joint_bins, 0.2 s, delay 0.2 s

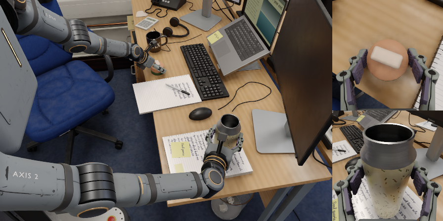R joints 31 -12 32 87 -46 66, 638 98 169, 51 83 -21, 85 -52 0, 75. L joints 17 37 25 64 -15 155, 469 667 23, 54 37 -75, 56 -83 0, 71. Torso joints 825. Camera 372 -408 872, 8 67 -74, 99 -14 -1

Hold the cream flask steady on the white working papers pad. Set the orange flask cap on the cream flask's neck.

128 128 128 128 128 128 158 130 128 125 133 128 122 147 128
